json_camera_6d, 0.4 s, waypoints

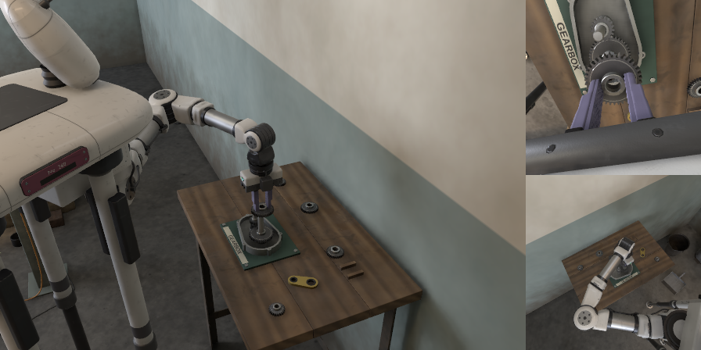R -2 88 1408, 2 84 54, 92 -23 32, 27. Base. Camera 976, -3 -85 -53
{"arm": {"position": [-0.002, 0.088, 1.408], "rotation": [-0.395, -0.487, 0.779, 0.919, -0.232, 0.320], "gripper": 0.027}, "base": [0.000, 0.000, 0.000]}

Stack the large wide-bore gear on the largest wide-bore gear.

{"arm": {"position": [-0.007, 0.092, 1.409], "rotation": [-0.391, -0.488, 0.781, 0.920, -0.226, 0.319], "gripper": 0.000}, "base": [0.000, 0.000, 0.000]}
